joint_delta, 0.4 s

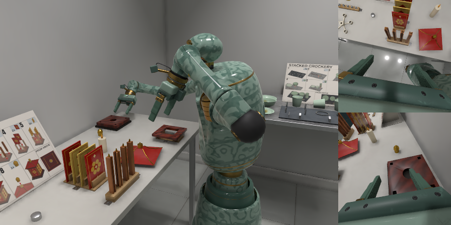R joints 62 43 -23 59 -112 102 -106, 642 -335 88, 28 77 -57, 94 -34 1, 78. L joints 89 105 -22 139 -106 126 -23, 306 375 329, 43 0 -90, -32 -93 -15, 110. Torso joints 217. Base. Camera 196 1256 649, 9 -94 -33, -100 -8 -2

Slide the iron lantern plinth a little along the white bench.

R475462499484500449508500 B500500500
